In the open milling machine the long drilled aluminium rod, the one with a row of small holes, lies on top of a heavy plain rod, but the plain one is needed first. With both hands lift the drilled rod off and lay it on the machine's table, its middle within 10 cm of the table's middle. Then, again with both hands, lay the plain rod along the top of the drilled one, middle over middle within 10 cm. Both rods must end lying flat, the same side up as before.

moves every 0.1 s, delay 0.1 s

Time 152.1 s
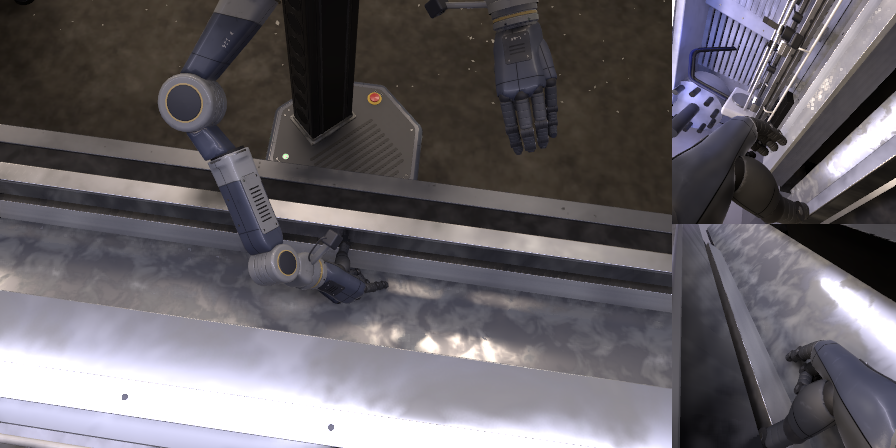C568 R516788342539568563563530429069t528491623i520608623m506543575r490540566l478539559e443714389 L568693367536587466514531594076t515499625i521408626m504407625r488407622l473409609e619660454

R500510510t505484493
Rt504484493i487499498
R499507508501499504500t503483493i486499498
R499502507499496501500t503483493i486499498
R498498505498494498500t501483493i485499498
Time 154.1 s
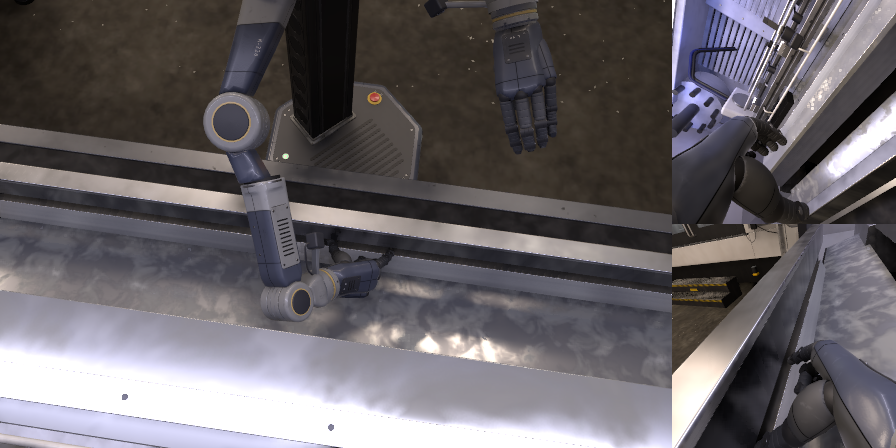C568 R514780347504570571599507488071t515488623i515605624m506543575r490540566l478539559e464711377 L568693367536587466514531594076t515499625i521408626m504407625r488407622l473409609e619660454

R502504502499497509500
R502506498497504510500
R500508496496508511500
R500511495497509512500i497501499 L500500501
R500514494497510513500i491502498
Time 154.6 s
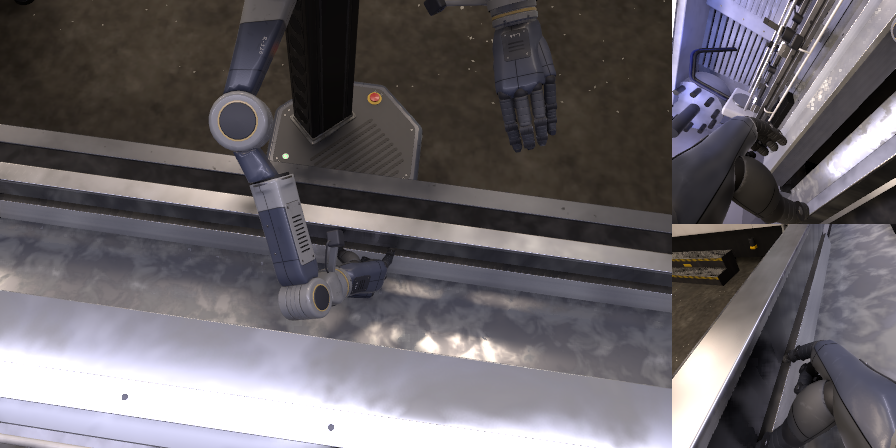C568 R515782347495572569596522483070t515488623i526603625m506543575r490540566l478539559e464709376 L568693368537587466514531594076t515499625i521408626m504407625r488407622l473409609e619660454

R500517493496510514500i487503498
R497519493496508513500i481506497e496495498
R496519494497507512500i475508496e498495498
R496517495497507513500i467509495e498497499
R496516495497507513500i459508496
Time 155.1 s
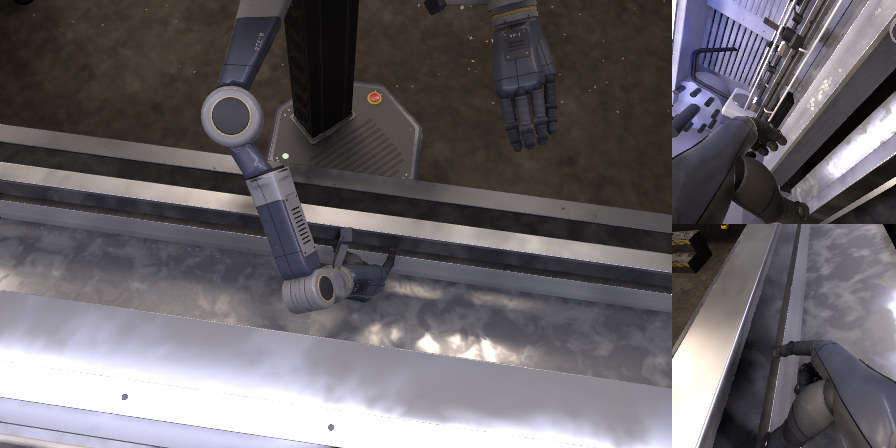C568 R515784345494574567590532472068t515488623i547598623m506543575r490540566l478539559e461707376 L568693368536587466514531594076t515499625i521408626m504407625r488407622l473409609e619660454

R496515495497506512500i451506496
R496515495496506512500i448505498
R496515493496509511500i448503499
R496516490497511510500i448501500
R496516487497513509500i449499500
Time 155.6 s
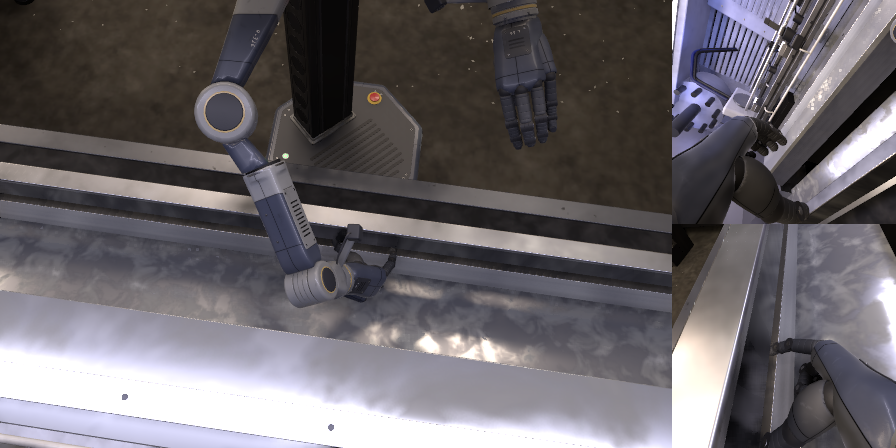C568 R515784345496575566587536465066t515488623i550594623m506543575r490540566l478539559e459706377 L568692369536586466514532594076t515499625i521408626m504407625r488407622l473409609e619660454

R495516485497514509500i450499500
R493517486497512509500i451500500
R493519490498510509500i452500500
R491518488498511510500i453501500
R491518487498511510500
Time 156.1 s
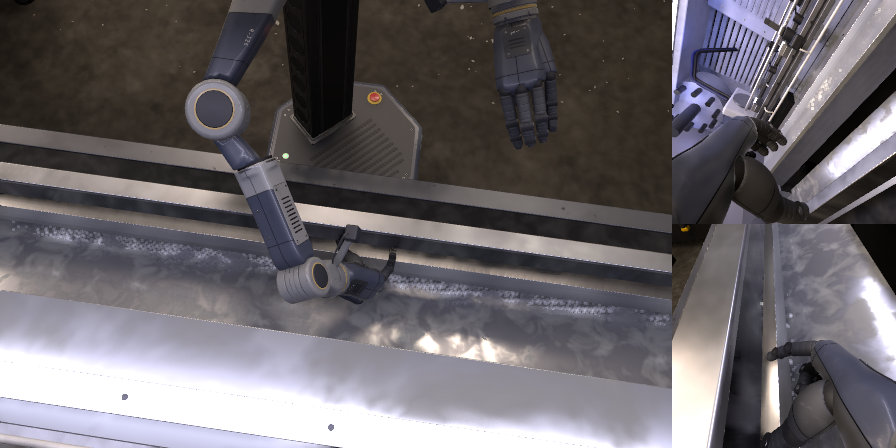C568 R516784344506575566583533455063t515488623i548588625m506543575r490540566l478539559e455707379 L568692369536587465514532594076t515499625i521408626m504407625r488407622l473409609e619660454

R490518486
hold
R490518486498507511500
Ri453504498
Rt501500500
Ri453505498
hold
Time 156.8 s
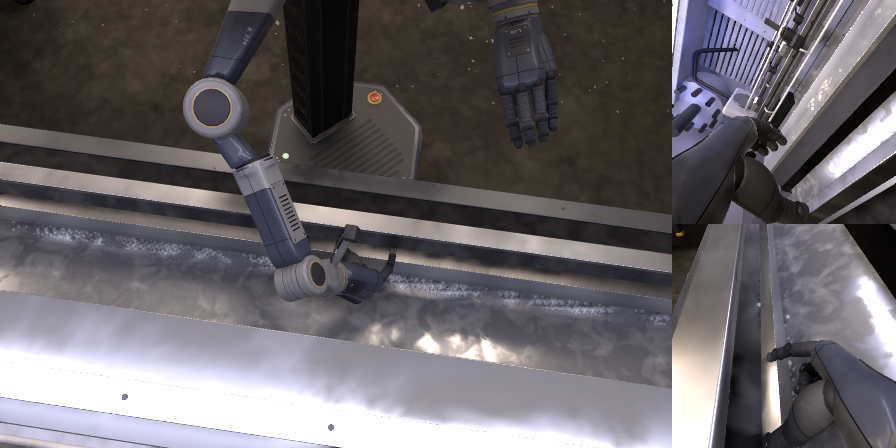C568 R516784343507575566582533454062t515488623i548588625m506543575r490540566l478539559e454708379 L568692369536587465514532594076t515499625i521408626m504407625r488407622l473409609e619660454

R491518486498509511500
R492518486
hold
Rt501499500
Ri453506498
hold
Rt502500500
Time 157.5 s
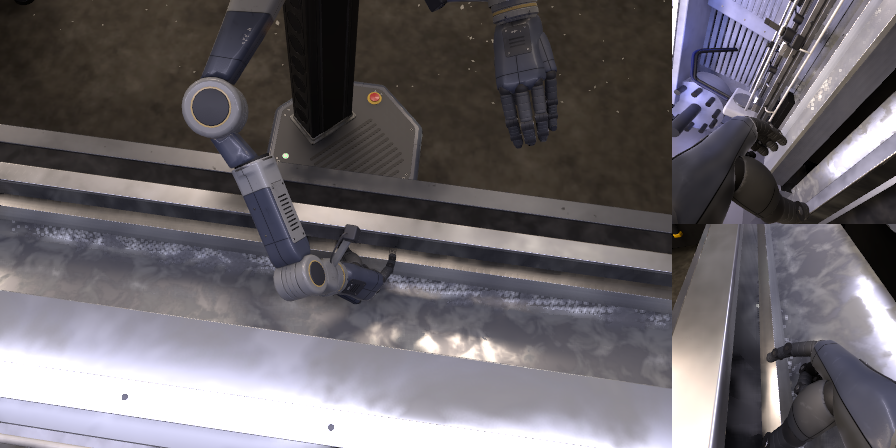C568 R516784343508575566582533452063t514488623i547588625m506543575r490540566l478539559e454708379 L568692369536586465514532594076t515499625i521408626m504407625r488407622l473409609e619660454

R491518485
R492518485497509511500
hold
R491518485498509511500t502500500
Rt502501500i453507498
Rt503501500
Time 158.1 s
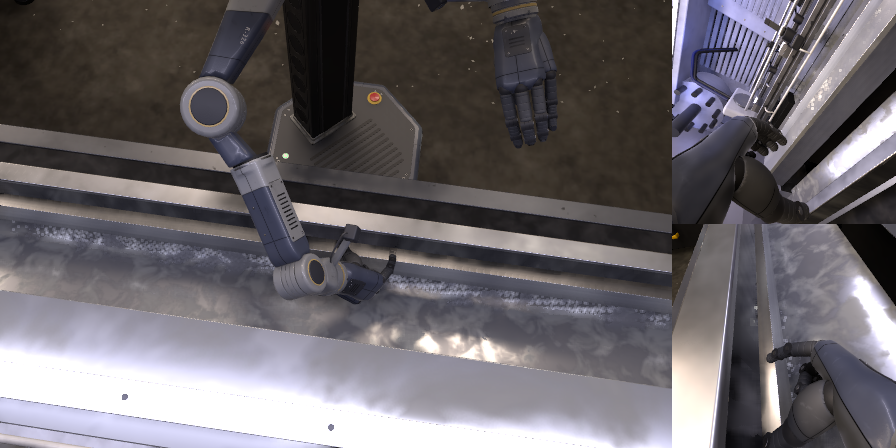C568 R517784343510575566581533451060t515490623i547587625m506543575r490540566l478539559e453708379 L568692369536586465514532594076t515499625i521408626m504407625r488407622l473409609e619660454

Ri453508498
Rt503500500
Rt503501500
R492519486t503502500i453509497
R493519485498508511500t503501500i453510497
hold
Ri453511496
Ri453512496
Rt502500500
hold
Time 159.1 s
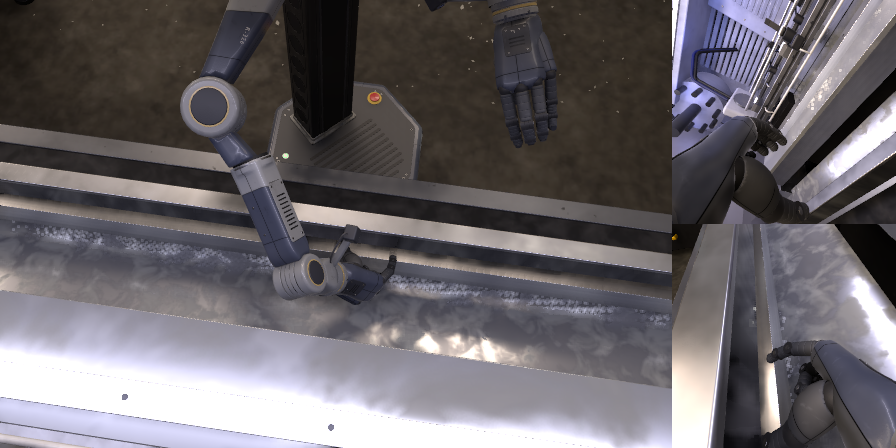C568 R517784343510575565580533450057t516493623i547587625m506543575r490540566l478539559e453708379 L568692369536586465514532594076t515499625i521408626m504407625r488407622l473409609e619660454

hold
R492519486498509511500
R493519485
Ri453511497
Ri453510497
hold
Ri453510498
hold
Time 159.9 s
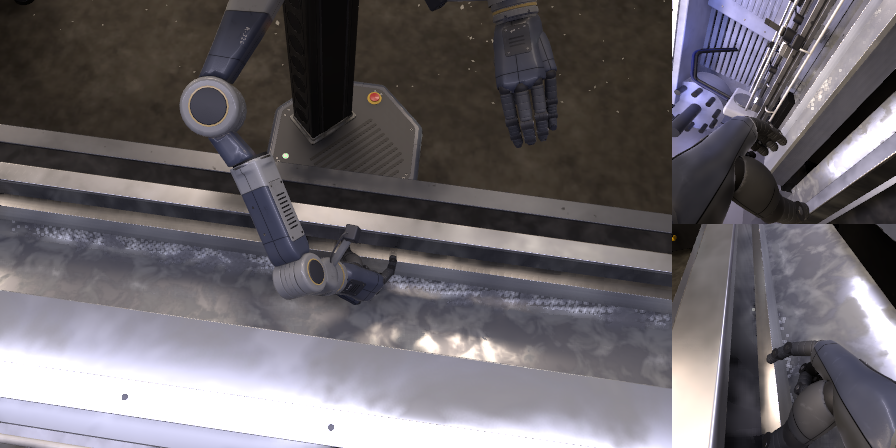C568 R517784343511575565580532449057t516493623i546585625m506543575r490540566l478539559e453708380 L568692369536586465514532594076t515499625i521408626m504407625r488407622l473409609e619660454

hold
R492519486498508512500t501500500i453512496
R492519486498509512500i453513496
Ri453514496
Ri453515496
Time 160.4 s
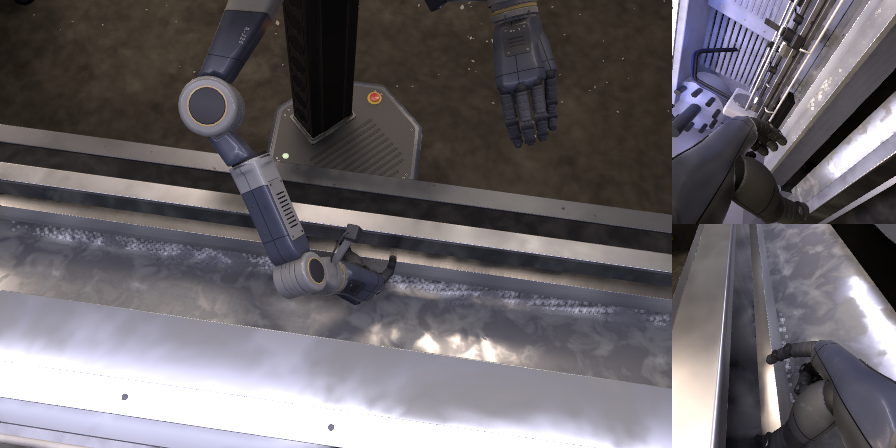C568 R517783343511575565579533448056t515493623i546585626m506543575r490540566l478539559e453708380 L568692369536586465514532594076t515499625i521408626m504407625r488407622l473409609e619660454

hold
Rt503499500i453516495
hold
Ri452517495
Ri452517495
R491519485498509511500
Rt503498499i452517494
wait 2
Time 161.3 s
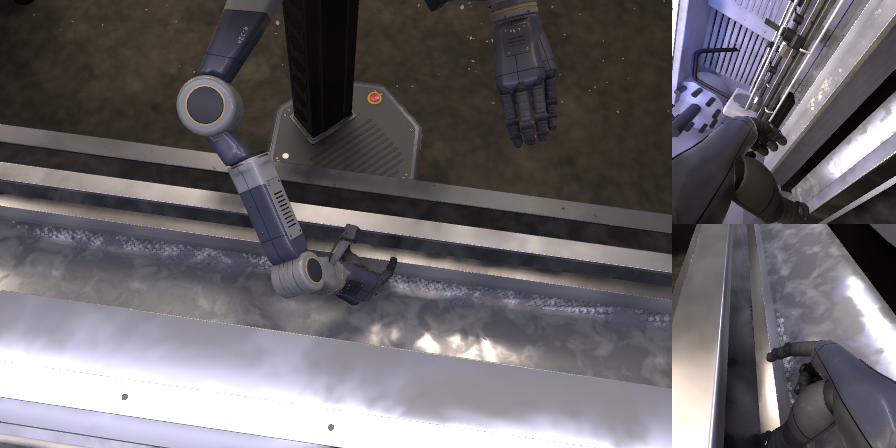C568 R517783342512575565579532447057t517494623i547588625m506543575r490540566l478539559e452708380 L568692369536586465514532594076t515499625i521408626m504407625r488407622l473409609e619660454

R493520487t502498500i451514496
Rt503499500i451512497
hold
Rt502499500i452511497
hold
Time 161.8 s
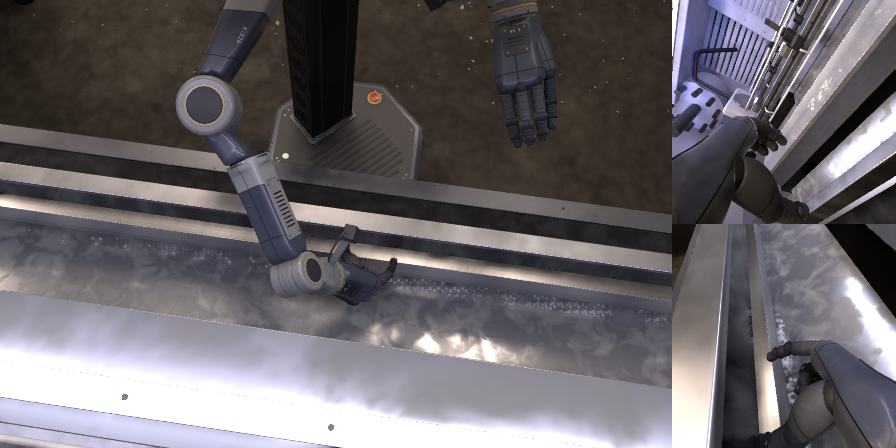C568 R517783342513576564578532447058t517493623i547588625m506543575r490540566l478539559e452708380 L568692369536586465514532594076t515499625i521408626m504407625r488407622l473409609e619660454

hold
R493520488i452511497
Ri452511497
hold
Ri452510497
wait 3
Re503493495
R492520487498508512500
hold
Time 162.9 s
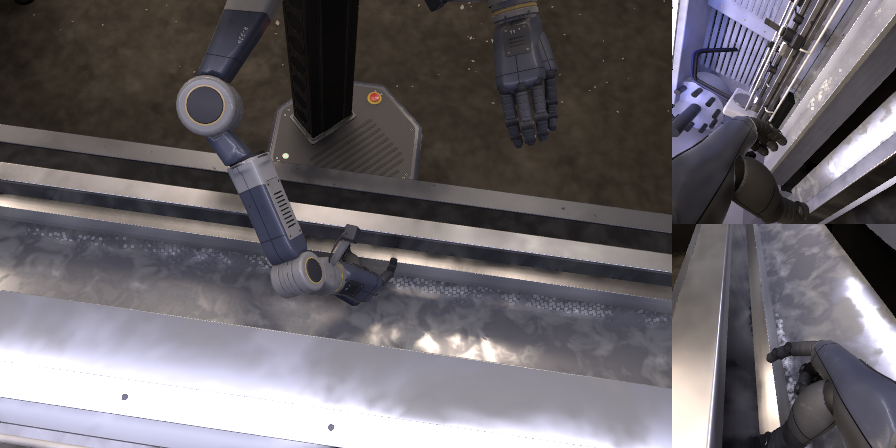C568 R517783342513576564578532447057t517493623i547587625m506543575r490540566l478539559e452707380 L568692369536586465514532594076t515499625i521408626m504407625r488407622l473409609e619660454

hold
Ri453510498
hold
hold
hold
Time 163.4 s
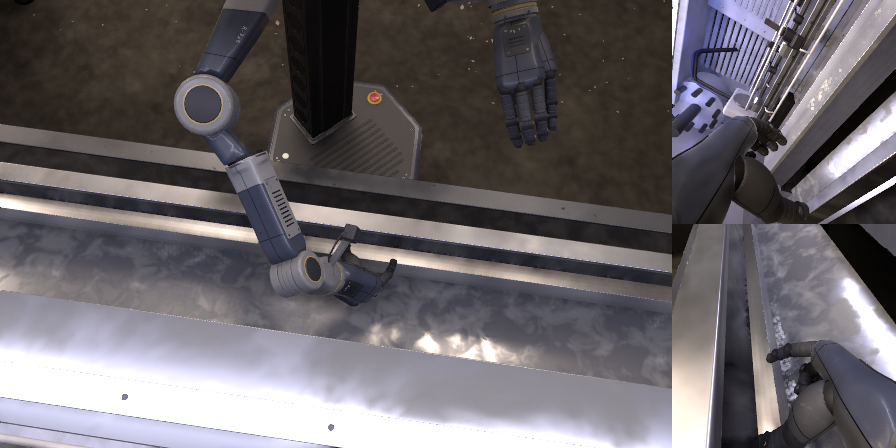C568 R517783341514576563578531445057t518493623i547587626m506543575r490540566l478539559e451707380 L568692369536586465514532594076t515499625i521408626m504407625r488407622l473409609e619660454

R493521490500507512500i452511496
Rt500498500i452511496
R493522492t498497500i452512496
Rt497496500i452512496
Rt497497500
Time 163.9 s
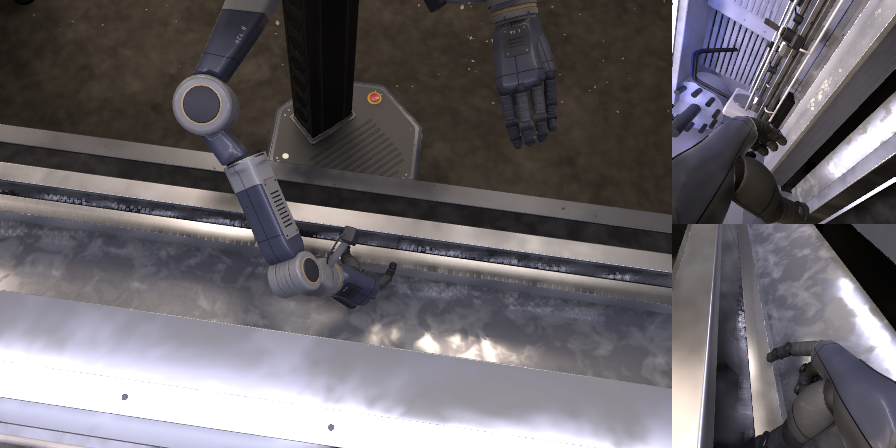C568 R516783340516576563576532443061t518490623i548589625m506543575r490540566l478539559e450707380 L568692369536586466514532594076t515499625i521408626m504407625r488407622l473409609e619660454

hold
Ri451508498
R500520506502504509500i450505499
R502509509501510502500i479500499 L501500500
R493510512500515498500i492506497
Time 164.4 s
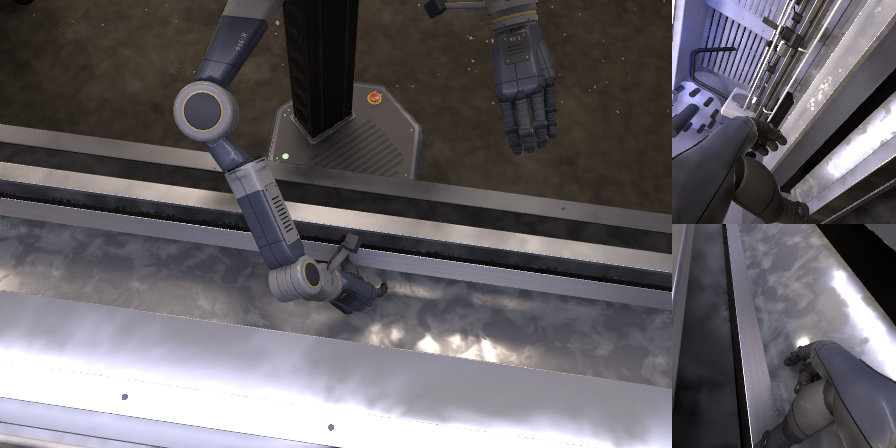C568 R517787338517576562571534439067t515488623i513596626m506543575r490540566l478539559e448708382 L569693366536587466514531594076t515499625i521408626m504407625r488407622l473409609e619660454

R491513511501516496500i496509496 L497499503
R494513508500513496500i495507496 L497500500
R496513502497506497500
R497512498495500499500i493502498
R497511496495497500500i493500499e503503500
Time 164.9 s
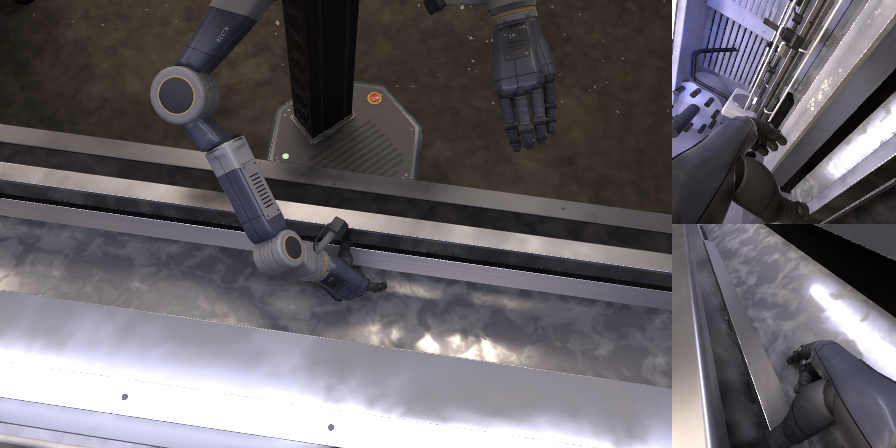C568 R516789342537576553563521425070t515488623i516603624m506543575r490540566l478539559e440715392 L568693367536587466514531594076t515499625i521408626m504407625r488407622l473409609e619660454

R497511496495496501500i492500499 Le500497501
R496511495497497501500i492500499 L499500499
R496511495498498501500t493504501i493500500
Rt490505501i493499499
R496510497501500502500t487507502i493500499
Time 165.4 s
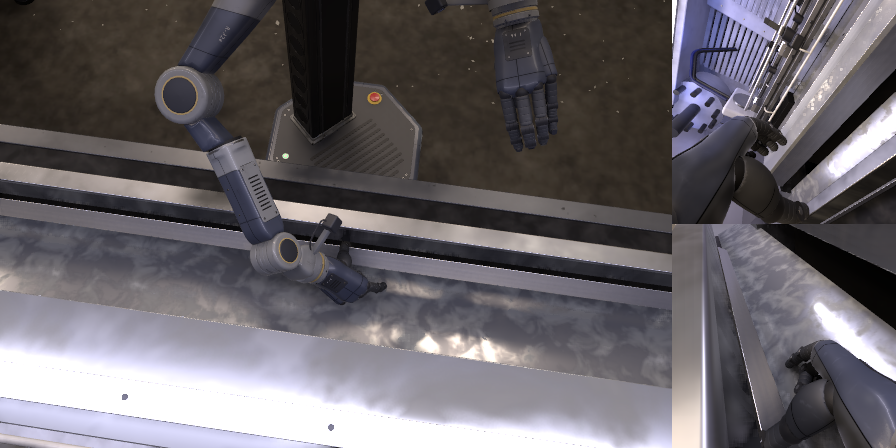C568 R516790340537579549568512428072t524483621i516597626m506543575r490540566l478539559e441716392 L568693368536587466514531594076t515499625i521408626m504407625r488407622l473409609e618660454

Rt486508502
Rt484509502i494500499
Rt482511502
Rt481512502i494499499
Rt480513502i494499500
Rt480514502i495498500
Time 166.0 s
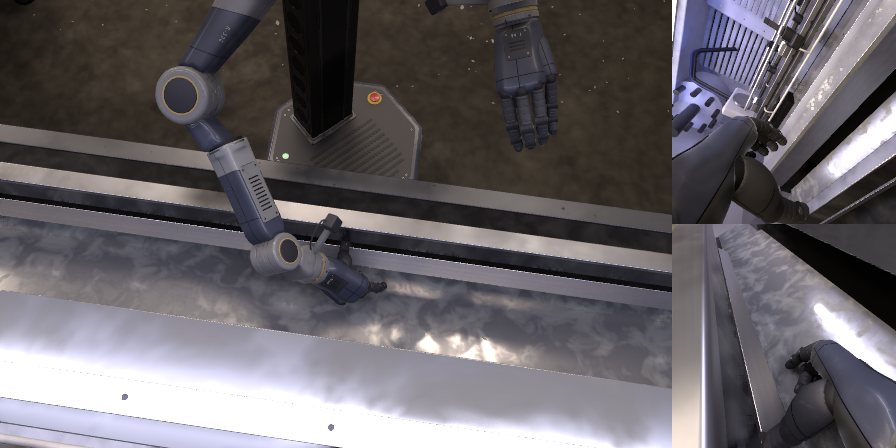C568 R517790340537579549568513428072t521483622i515597625m506543575r490540566l478539559e441716392 L568693368536587466514531594076t515499625i521408626m504407625r488407622l473409609e618660454

Rt479514502i495497500
Rt479515502i496497500
Rt478516502
Rt477518502
Rt478519502 L499501498
Rt478519502i497497500
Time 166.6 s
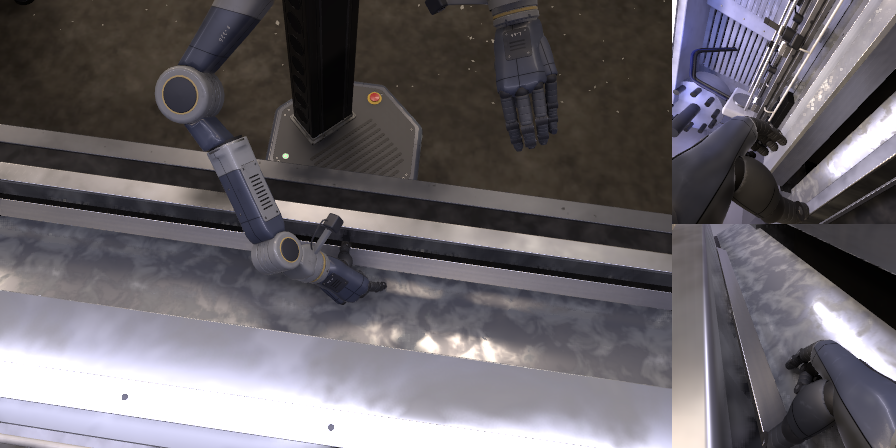C568 R517789340537579549567514427072t519484622i514597626m506543575r490540566l478539559e441716392 L568693368536587466514531594076t515499625i521408626m504407625r488407622l473409609e618660454

Rt478520501
Rt479519501
hold
Rt482516501i496497500
R496511499498497501500t483516501
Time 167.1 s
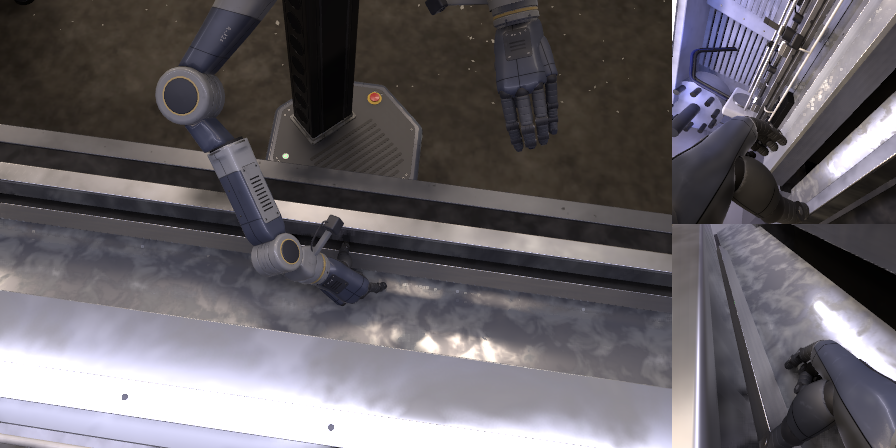C568 R516789340536579550568515428067t515488623i516596626m506543575r490540566l478539559e441716391 L568693368536587466514531594076t515499625i521408626m504407625r488407622l473409609e619660454

R498510501497493502500i496497500
R500509503497489502500
R501508503497487502500
R502506503496487502500t480515500
R502505504495487501500i500499501
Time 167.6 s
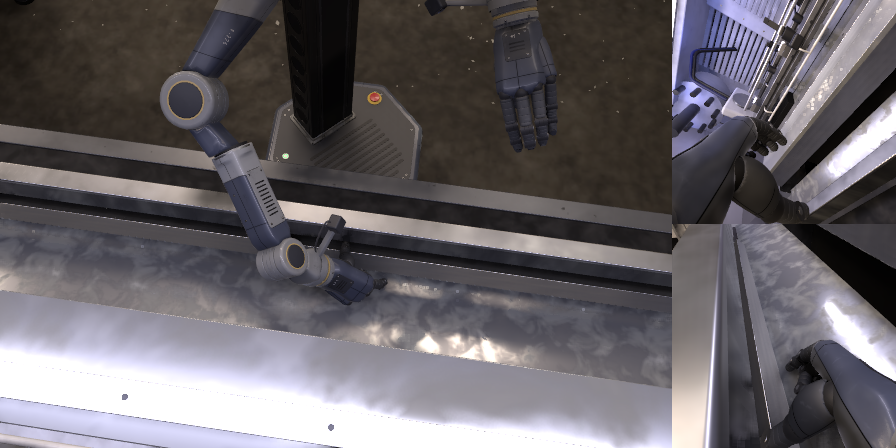C568 R517790342525581553578516439064t517490624i512594626m506543575r490540566l478539559e445714388 L568693367536587466514531594076t515499625i521408626m504407625r488407622l473409609e619660454

R502504503495489501500t479514499i501503500
R501503502497494502500t479513499i503509498 L499500500
R501502502498499502500i503511498
R501501501498500502500t480512499i504510498
R501501501498500503500t482511499i503507498
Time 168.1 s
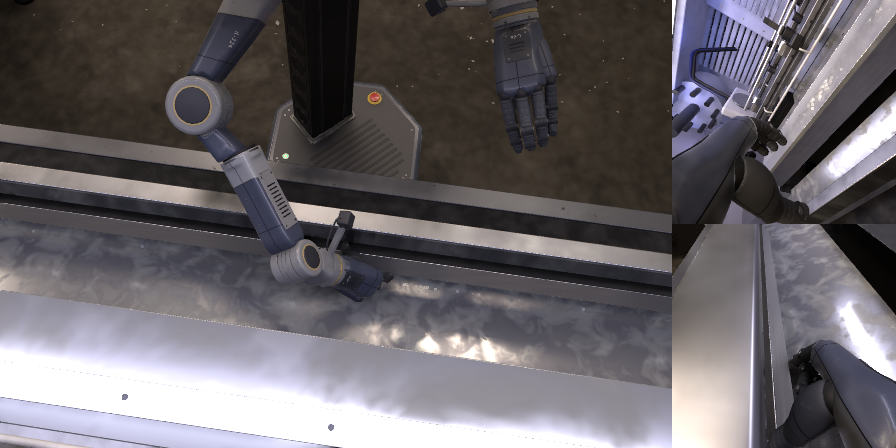C568 R519790344515584553582519446068t512491623i514604624m506543575r490540566l478539559e446712385 L568693367536587466514531594076t515499625i521408626m504407625r488407622l473409609e618660454

R501500501498500503500t485509499i503503499
R501500501499500503500t487508499
R502499502499500503500t490506499i502501500e501493495
R502499503499499503500t491505498i502500500
Rt493504499
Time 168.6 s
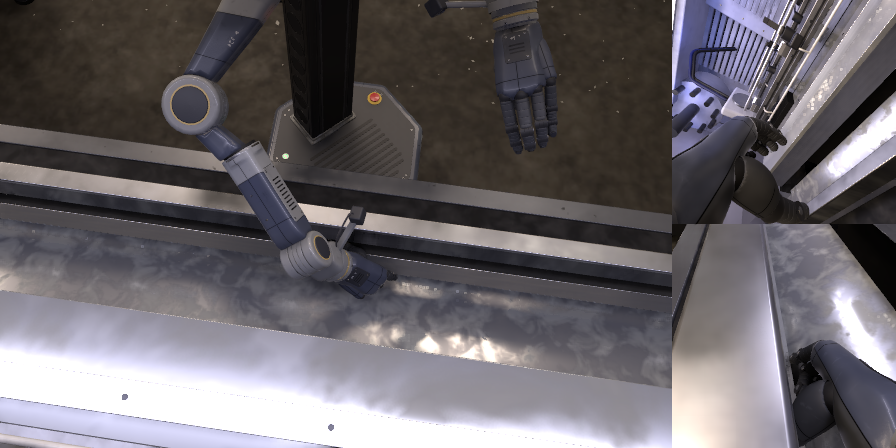C568 R519789345509585552579526444069t505492622i515607623m506543575r490540566l478539559e445708383 L568693367536587466514531594076t515499625i521408626m504407625r488407622l473409609e618660454

Rt496503499
Rt497503500i502498501
Rt498502500i502497501
Rt499502500
Ri502497501
Rt499502500i501496501
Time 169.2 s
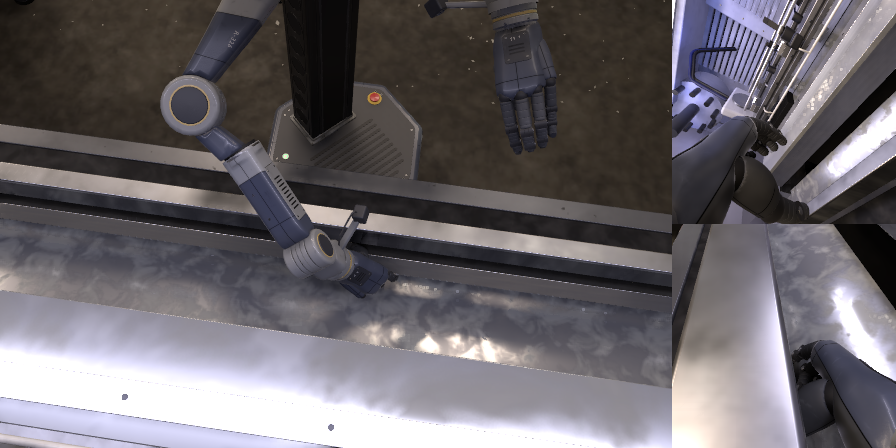C568 R519789345508585552579526445069t506491622i516607623m506543575r490540566l478539559e445708383 L568693367536587466514531594076t515499625i521408626m504407625r488407622l473409609e619659454

Rt499502501i501494502
Rt501502501i501493503
Rt503502501i501491503
Rt503502500i501490503
Ri501491502
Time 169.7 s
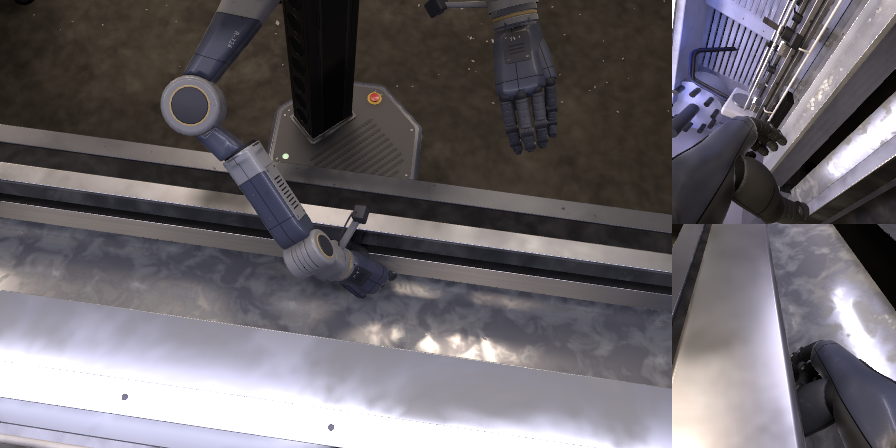C568 R519789345508585551579526445066t511492623i516601625m506543575r490540566l478539559e445708383 L568693367536587466514531594076t515499625i521408626m504407625r488407622l473409609e619659454

Rt503501500i501493502
Rt501501500i501494501
Rt503500500i501495501
Rt499500500
Rt501500500
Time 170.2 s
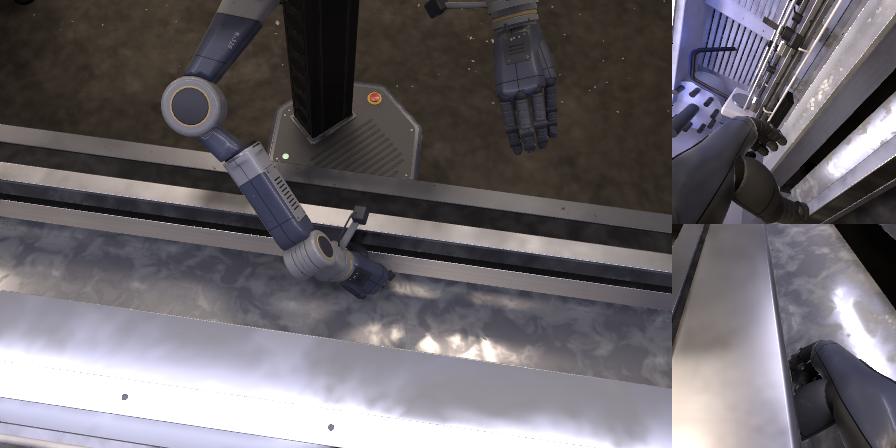C568 R519790344508585552580526445062t513492623i516596626m506543575r490540566l478539559e445708383 L568693367536587466514531594076t515499625i521408626m504407625r488407622l473409609e619659454

Rt498500500
Rt499500500i501496501
Rt497501500
R500498502499500500500
R500496501497501498500t499500500i501496501
R499495499495501497500t501500500
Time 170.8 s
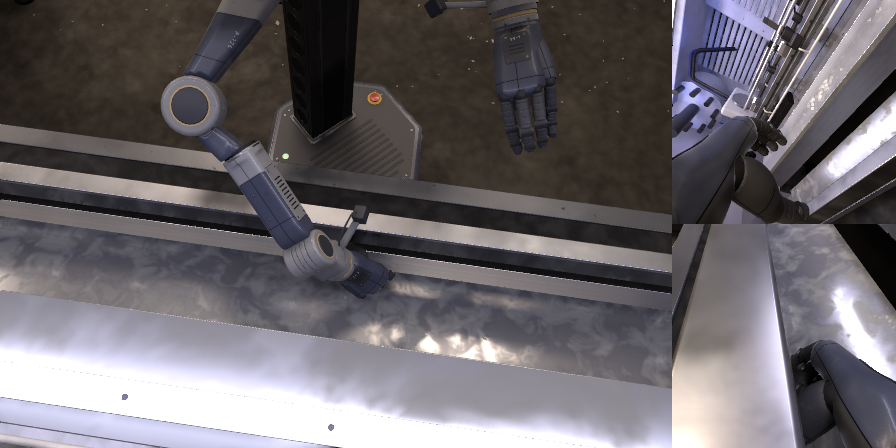C568 R519789344509586551579525444062t512493623i515596626m506543575r490540566l478539559e444708384 L568693367536587466514531594076t515499625i521408626m504407625r488407622l473409609e619659454

R499493498494502497500
R499493498493502497500
R499494498493502497500
R500495498494502497500t501500500i500503500
Ri499510498
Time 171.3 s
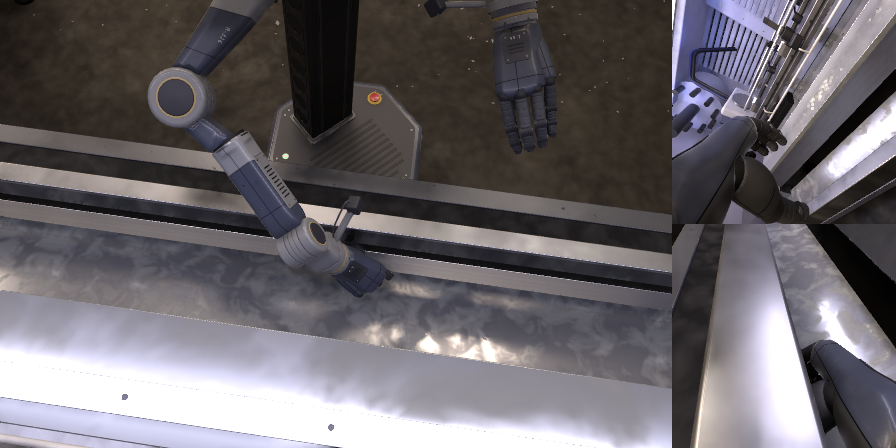C568 R519787342515590540578514439061t514492623i516593627m506543575r490540566l478539559e439708388 L568693367536587466514531594076t515499625i521408626m504407625r488407622l473409609e619660454

Ri499511497
R500499501i499508497
hold
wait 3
R499499501
hold
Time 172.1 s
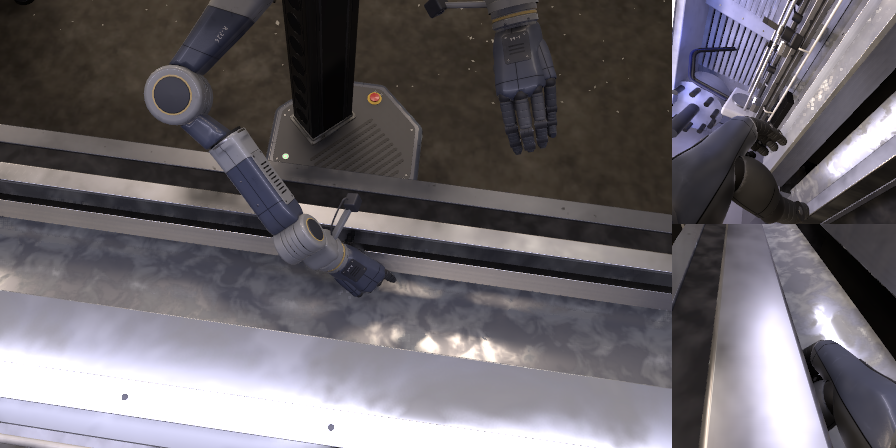C568 R519786342516591538578512438065t516492623i515601625m506543575r490540566l478539559e438709389 L568693367536587466514531594076t515499625i521408626m504407625r488407622l473409609e619660454

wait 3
Rt499496501
Ri501505499m500501508r500499503l501500501
Ri503505499m499508527r500498518l502496509
Rt500499500i505504499m498535546r497518546l500505534
Ri505501500m498557541r495553552l495535547
Rm499555523r496567536l490563534
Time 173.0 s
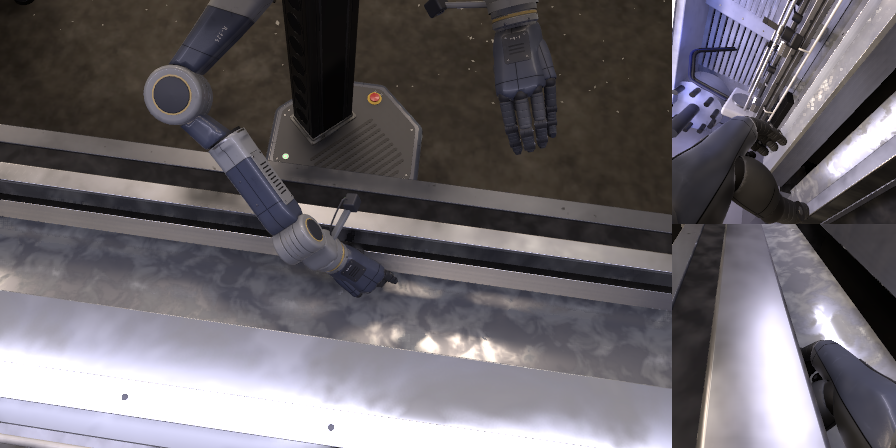C568 R519786342516591538578512438079t515488623i519605624m504560613r489544599l480537582e438709389 L568693367536587466514531594076t515499625i521408626m504407625r488407622l473409609e619660454

Rm500528505r500551511l493556512
Rm500513499r502520499l497535495
Rr501509498l501513495
Rm500504500l500507497
Rr500503500
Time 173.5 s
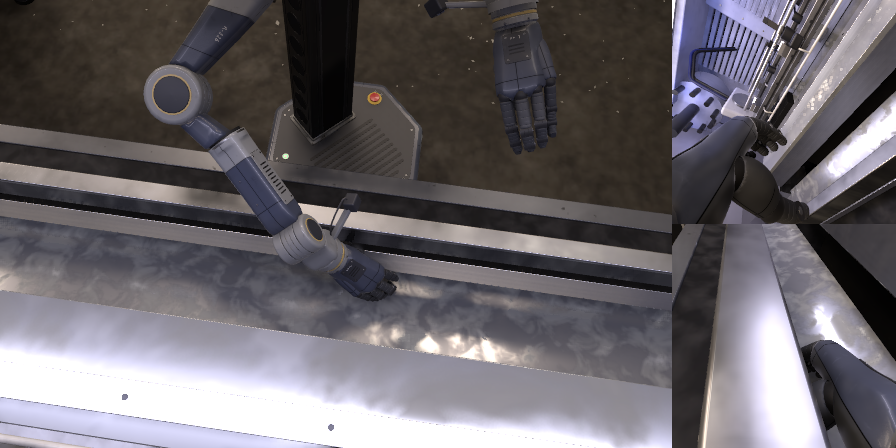C568 R519786342516591538578512438096t515488623i521604625m504606625r487605622l472603603e438709389 L568693367536587466514531594076t515499625i521408626m504407625r488407622l473409609e619660454

Rr500501500l500501499
hold
hold
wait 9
R500500502501500500500t500501501i500501500m500499500r499498499l499502499
R499500502502501500500t500503501i500499500m500497500r499497499l499501500
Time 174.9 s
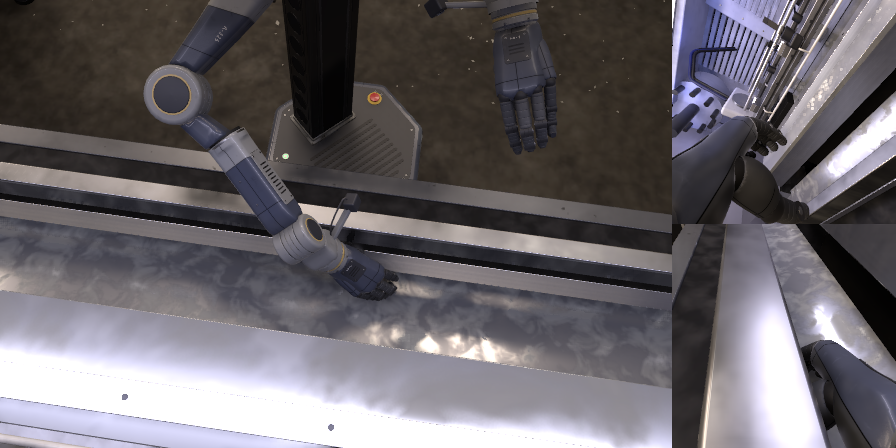C568 R519786342516591539578512438096t515488623i521604625m504606625r488607622l473601604e438709389 L568693367536587466514531594076t515499625i521408626m504407625r488407622l473409609e619660454

R499500502502501500500r499495500
R499500502502501500500t500503501i500497501m500497500r500495500l500499500
R499500502502502500500t500504501i500496501m500499500r500497501
R499500502502502500500t500510502i500493501m500498500r500497501l500498501
R499500502502501501500t500521503i500488502m500495500l500499501
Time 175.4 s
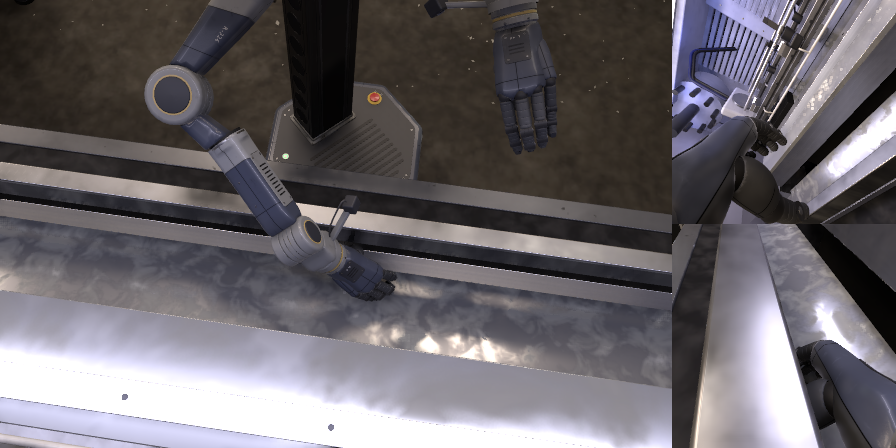C568 R518786342518589541576514437094t516493625i521600626m504603625r488602621l472600604e438709389 L568693367536587466514531594076t515499625i521408626m504407625r488407622l473409609e619660454

R499500502503501501500t500525503i500487502m500493501r499494500l500496502
R498500501503502500500t500534500i499484501m500491500
R499501500502503499500t499527499m500494500
R499501499502503500500t498527497i499490500m500495500e502498497
R498501499502503500500t496526496i500491500m500496500
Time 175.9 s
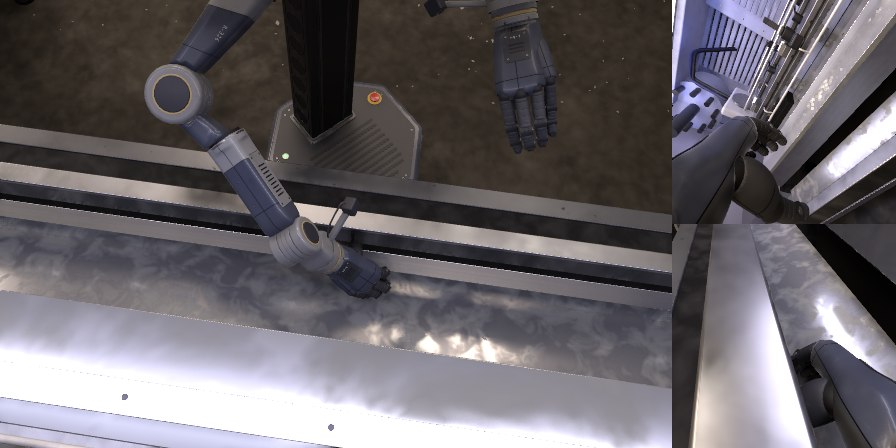C568 R518786344520587545574517435055t522518628i520583627m504593626r487596621l472596606e439708388 L568693367536587466514531594076t515499625i521408626m504407625r488407622l473409609e618660454

R498502499502503500500t496525493i500487498m500492500r500497500l500498501
R499502499503503500500t496523492r500495500l500496502
R498503498503503500500t496533483i500472492m500477496r500489500l501490503
R498504498502504501500t495530487i500472493m500478497r500486500l500490502
R498504498501505502500t495514494i500487497m500486498r500492500l500494501
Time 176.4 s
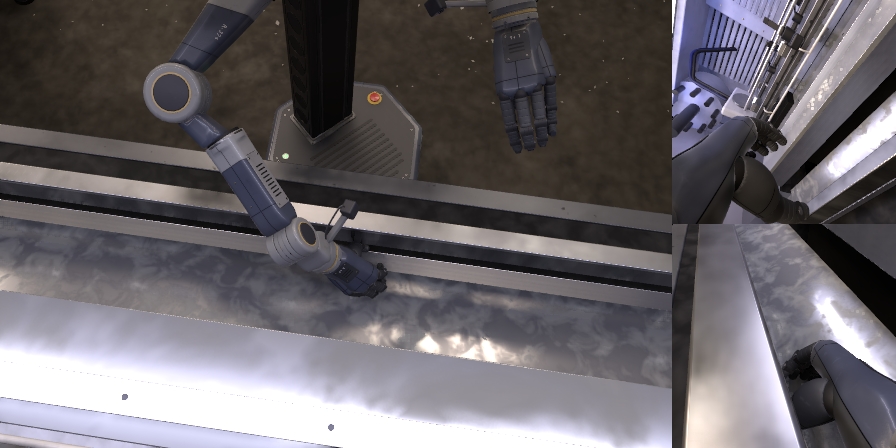C568 R517786344524584549570521431018t527536622i520563624m504576624r487588621l472589609e438708389 L568693367536587466514531594076t515499625i521408626m504407625r488407622l473409609e618660454

R498504497501505501500t492495501i501508502m500500501r500491500l499494500
R499504497502505501500t489473504i501527505m500514503r500502500l500501500
R498504497502505502500t490482504i501517504m500506503r500491500l501492501
R498504500502505503500t487475502i500516501m500511501r500501500l501500500
R499503502502505504500t488489500i500503500m500501500r500497500l498498500
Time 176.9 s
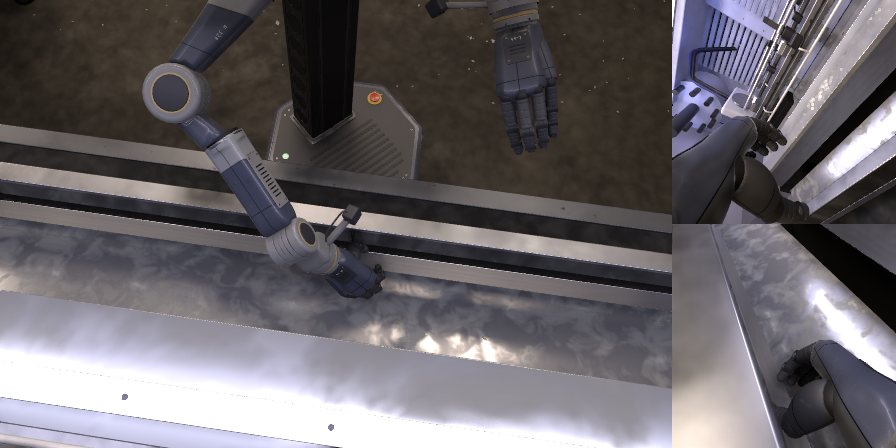C568 R517787343526582550562525426042t521518625i521575626m504576626r487578621l475581610e438707388 L569693367536587466514531594076t515499625i521408626m504407625r488407622l473409609e619660454

R499502502503505505500t490485498i500509500m500508500r500508500l497507500
R499502501504506505500t494492499i500503500m500503500r500504500l495504500 L500499502
R500503501504506505500i500503500m500504500r500505500l494506500
R500504502504505505500t504499500i500499500m500499500r499502500l494503499e506491491
R500504502504505505500t508504501m500499500l494502500e507490490
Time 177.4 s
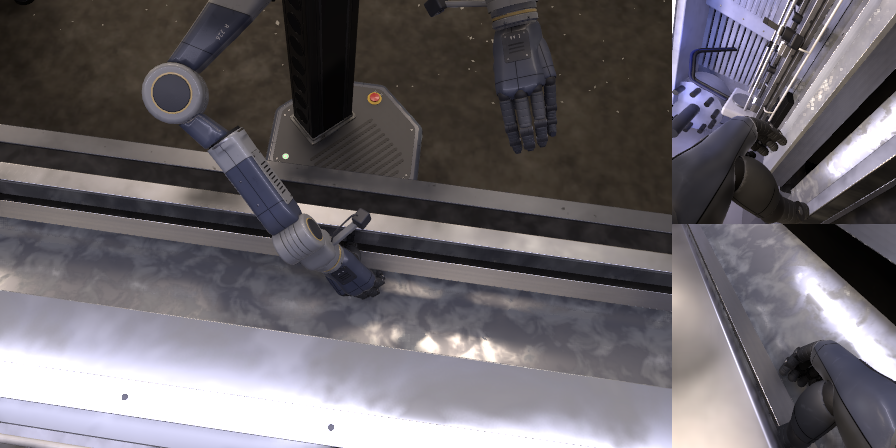C568 R517787343525582552552534422061t506506624i521582626m504582626r489580621l478582609e439703385 L568693367536587466514531594076t515499625i521408626m504407625r488407622l473409609e618660454

R499505503505505506500t509505501i500498500m500498500r498500501l494500500
R500505504505505507500t507501501i500499500
R499506504505505507500t506512499i500493499m500496499r498497501l494496500
R500505504t506523496i500487498m500493498
Rt505522496
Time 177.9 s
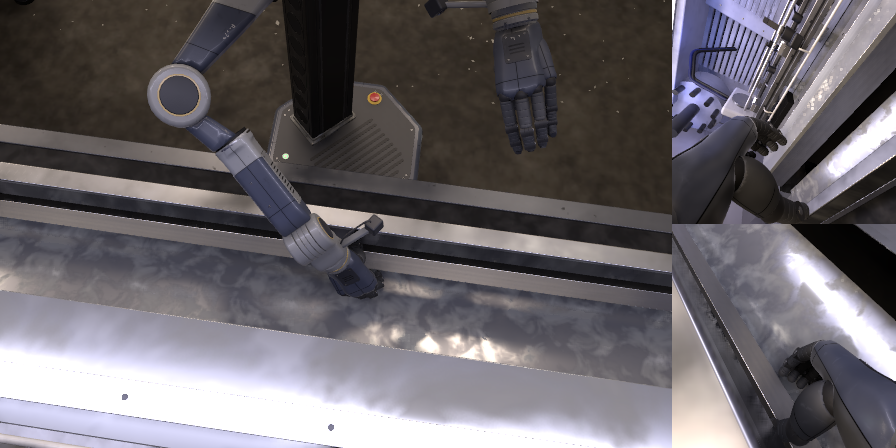C568 R518787343521581555543542420047t513516624i521577625m504579625r489575621l476578609e442698381 L568693367536587466514531594076t515499625i521408626m504407625r488407622l473409609e618660454

R500503503501501501500t501515497i500490499m500493499r499500501l497499500
Rt500505500i500496500m500498501r499496500l498495500
R500503503501500501500t500496501i500501501m500501502
R501503503m500503501
R502503504502501503500i500502500m500503500r500502500l499501501
